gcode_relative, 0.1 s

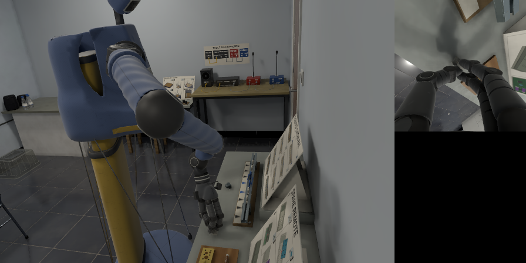R 342 -552 37, 8 -39 -92, 49 -79 38, 0, tips 0 -6 174, 15 6 177, -15 2 176. Base. Camera 273 -1456 798, 5 93 -37, 99 -9 -10

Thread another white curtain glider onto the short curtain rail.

G91 G1 X7.5 Y-2.6 Z11.8 A0.0 B0.0 C-0.7 S0.1
